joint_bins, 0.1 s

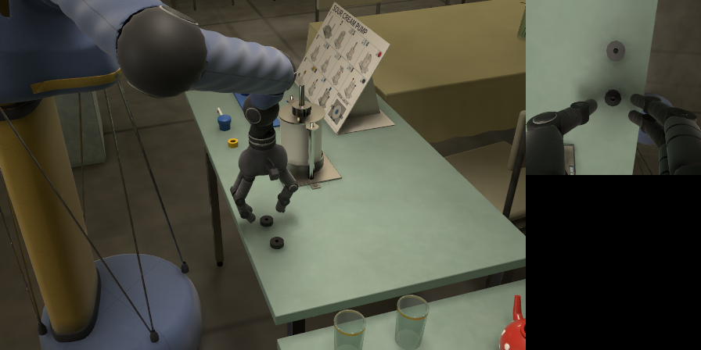R joints 89 70 -121 129 -64 -20 -43, 471 -408 46, 0 1 -100, -99 -13 0, 53, tips 0 -38 177, 15 37 178, -15 37 178. Torso joints 786. Base. Camera 336 -1520 876, 10 83 -55, 99 -14 -3

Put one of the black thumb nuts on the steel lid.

126 128 129 127 128 128 126 89 128 128 128 128 128 128 128 128 128 129 128 128 128
